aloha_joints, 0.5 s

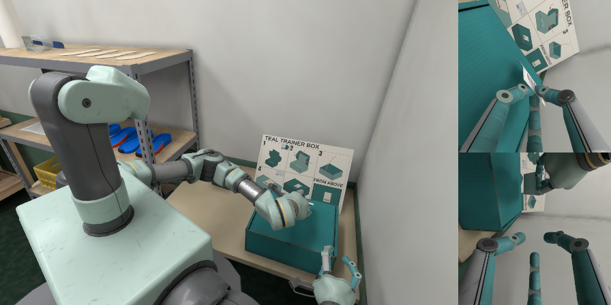R joints -13 8 15 134 65 -50 9, 461 -229 214, 94 34 -6, 20 -42 88, 36, tips 0 -26 146, 23 13 146, -23 13 146. L joints 75 2 -97 97 56 -122 -31, 602 -58 217, 87 10 -48, 46 16 87, 0, tips 0 8 147, 5 -3 145, -6 -4 146. Torso joints 496. Base. Camera -43 -304 800, 63 59 -51, 68 -74 -1
[1.315, 0.032, -1.685, 1.686, 0.985, -2.129, -0.541, 0.00, 0.000, 0.008, 0.147, 0.005, -0.003, 0.145, -0.006, -0.004, 0.146, -0.225, 0.147, 0.257, 2.341, 1.131, -0.875, 0.163, 0.25, 0.000, -0.026, 0.146, 0.023, 0.013, 0.146, -0.023, 0.013, 0.146, 0.496, 0.000, 0.000, 0.000]

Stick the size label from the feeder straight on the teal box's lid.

[1.275, 0.040, -1.703, 1.671, 0.945, -2.042, -0.546, 0.00, 0.000, -0.005, 0.140, -0.006, 0.004, 0.137, 0.007, 0.005, 0.137, -0.225, 0.147, 0.257, 2.341, 1.131, -0.875, 0.163, 0.25, 0.000, -0.026, 0.146, 0.023, 0.013, 0.147, -0.023, 0.014, 0.146, 0.496, 0.000, 0.000, 0.000]
